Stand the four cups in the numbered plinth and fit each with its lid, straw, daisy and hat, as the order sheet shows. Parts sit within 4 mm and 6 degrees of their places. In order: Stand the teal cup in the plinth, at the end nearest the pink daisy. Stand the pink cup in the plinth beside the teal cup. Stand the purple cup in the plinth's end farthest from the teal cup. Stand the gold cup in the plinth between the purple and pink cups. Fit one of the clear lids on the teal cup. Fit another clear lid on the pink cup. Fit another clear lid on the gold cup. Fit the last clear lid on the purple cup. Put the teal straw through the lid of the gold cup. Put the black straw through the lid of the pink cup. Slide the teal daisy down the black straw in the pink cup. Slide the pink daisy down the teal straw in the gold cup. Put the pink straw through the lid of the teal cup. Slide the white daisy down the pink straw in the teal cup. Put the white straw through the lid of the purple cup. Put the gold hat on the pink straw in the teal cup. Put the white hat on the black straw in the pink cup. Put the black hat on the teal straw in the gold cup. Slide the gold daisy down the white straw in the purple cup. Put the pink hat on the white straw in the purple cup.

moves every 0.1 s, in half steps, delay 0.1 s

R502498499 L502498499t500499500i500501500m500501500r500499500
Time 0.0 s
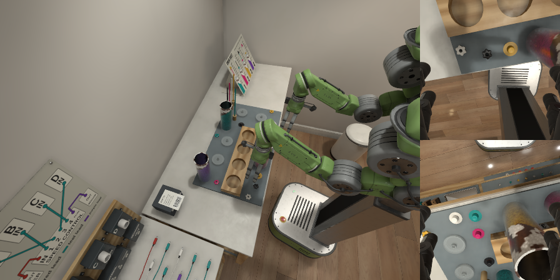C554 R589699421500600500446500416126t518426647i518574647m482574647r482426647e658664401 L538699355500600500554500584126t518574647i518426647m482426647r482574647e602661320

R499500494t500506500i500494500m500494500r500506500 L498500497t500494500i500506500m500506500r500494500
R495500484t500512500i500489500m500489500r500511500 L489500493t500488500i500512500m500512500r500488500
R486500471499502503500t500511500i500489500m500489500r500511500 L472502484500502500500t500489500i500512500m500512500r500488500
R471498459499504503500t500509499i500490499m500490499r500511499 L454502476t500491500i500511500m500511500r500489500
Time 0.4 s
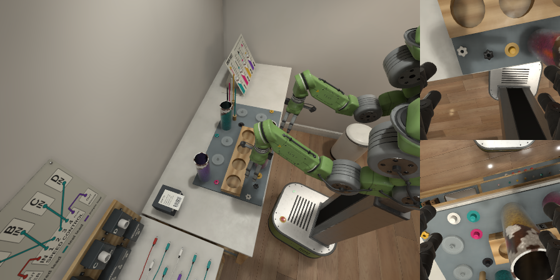C554 R588699418500600500446500416111t518437647i518564647m482564647r482436647e657664401 L535699353500600500554500584110t518563647i518437647m482437647r482563647e600661321

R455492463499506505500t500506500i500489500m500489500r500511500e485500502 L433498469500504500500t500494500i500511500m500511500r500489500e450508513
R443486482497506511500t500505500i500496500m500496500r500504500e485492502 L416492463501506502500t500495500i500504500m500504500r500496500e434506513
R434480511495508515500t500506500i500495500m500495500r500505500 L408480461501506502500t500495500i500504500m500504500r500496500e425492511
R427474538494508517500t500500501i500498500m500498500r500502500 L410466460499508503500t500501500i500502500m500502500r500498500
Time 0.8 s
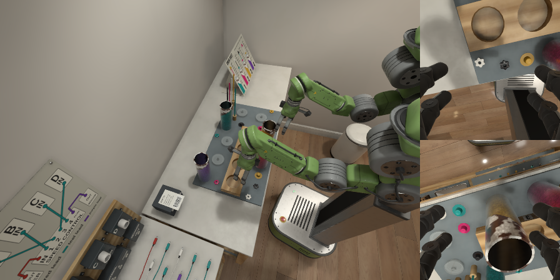C554 R576697414493600498442495419095t518444647i518556647m482556647r482445647e651663402 L519698346501600501557499582094t518556647i518445647m482445647r482555647e587661323

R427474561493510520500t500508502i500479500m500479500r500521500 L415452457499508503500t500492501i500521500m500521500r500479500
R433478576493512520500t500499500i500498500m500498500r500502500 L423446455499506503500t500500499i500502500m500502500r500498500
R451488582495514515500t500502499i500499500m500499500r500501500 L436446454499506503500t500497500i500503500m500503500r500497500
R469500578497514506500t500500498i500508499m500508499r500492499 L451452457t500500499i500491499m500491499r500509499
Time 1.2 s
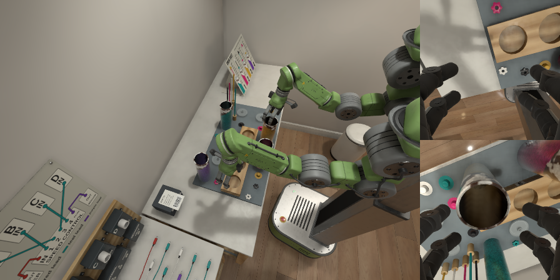C554 R563693426483598495438485423082t518447648i518546647m482546647r482455647e641664406 L503689338501600500561499580082t518553647i518455647m482455647r482545647e575655324

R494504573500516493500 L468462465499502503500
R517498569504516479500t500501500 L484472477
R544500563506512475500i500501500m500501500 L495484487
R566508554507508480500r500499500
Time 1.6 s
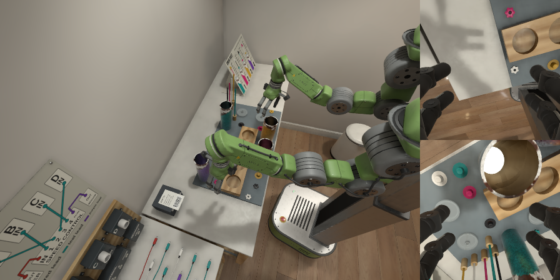C554 R562693441491600497429491430087t518448647i518552646m482552646r482449646e634661412 L496682332500600500562500578087t518552646i518448646m482448646r482552646e568648322

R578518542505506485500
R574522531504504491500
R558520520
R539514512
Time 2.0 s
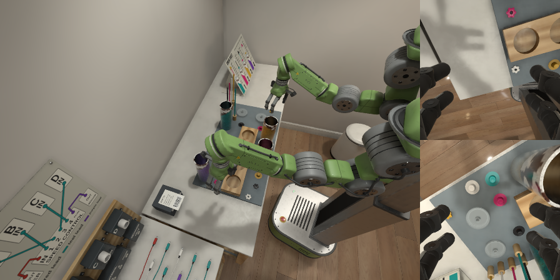C554 R577697449500600500426499433088t518448647i518552646m482552646r482448646e640659413 L496682331500600500562500579087t518552646i518448646m482448646r482552646e568647322

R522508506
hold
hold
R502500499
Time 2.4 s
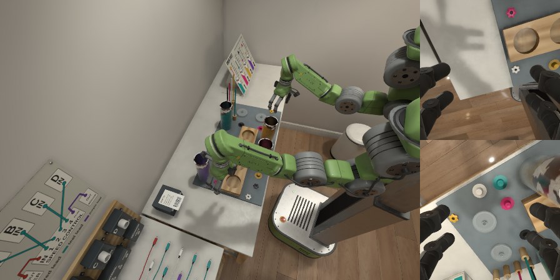C554 R580699450500600500426500433088t518448647i518552646m482552646r482448646e643660412 L496682331500600500562500579087t518552646i518448646m482448646r482552646e568648322

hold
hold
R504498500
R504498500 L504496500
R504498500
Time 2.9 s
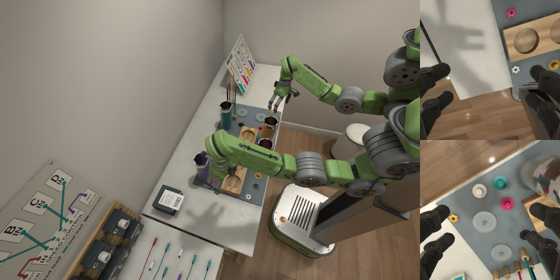C554 R581699450500600500426500433088t518448647i518552646m482552646r482448646e643660411 L496682331500600500562500579087t518552646i518448646m482448646r482552646e568647322

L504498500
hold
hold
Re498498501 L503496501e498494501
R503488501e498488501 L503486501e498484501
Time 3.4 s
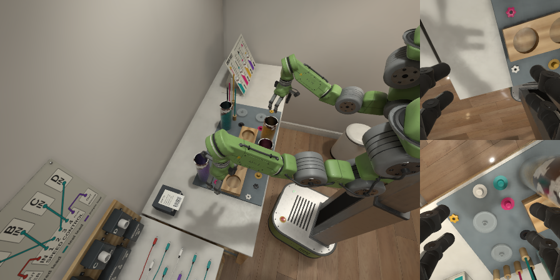C554 R581699450500600500426500433088t518448647i518552646m482552646r482448646e643660411 L497682331500600500562500579087t518552646i518448646m482448646r482552646e568647322

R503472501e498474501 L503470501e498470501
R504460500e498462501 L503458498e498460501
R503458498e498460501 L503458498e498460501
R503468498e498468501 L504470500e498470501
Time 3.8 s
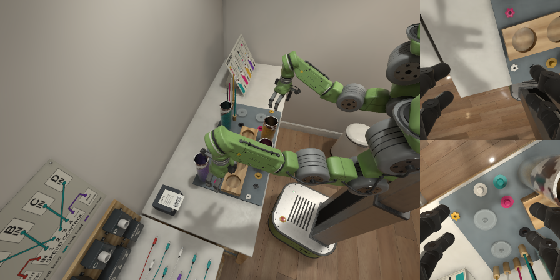C554 R581694450500600500426500433088t518448647i518552646m482552646r482448646e643655411 L497677331500600500562500579087t518552646i518448646m482448646r482552646e569642322

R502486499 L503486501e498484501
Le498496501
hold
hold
